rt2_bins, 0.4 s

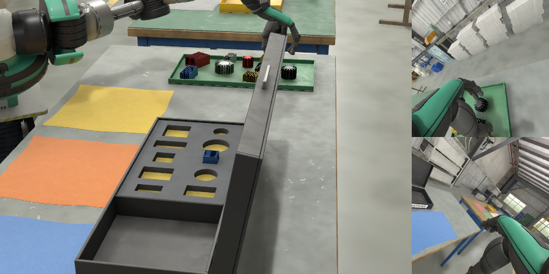R 498 -250 316, 43 0 -90, 90 0 43, 96, tips 15 -12 123, 21 106 124, 4 106 125, -13 107 122, -28 104 102. L 280 770 107, 0 -1 -100, -10 -100 1, 59, tips 15 -10 124, 24 -84 125, 6 -84 125, -10 -40 66, -21 -39 59. Base. Camera 1809 -104 719, -82 35 -45, 39 92 -1

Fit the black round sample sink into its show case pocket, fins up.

0 128 128 128 128 128 128 0 128 128 128 128 128 128 128 128 128 128 128 128 128 128 128 102 169 113 128 130 140 98 128 128 128 128 128 128 128 128 128 128 128 128 128 128 128 128 128 128
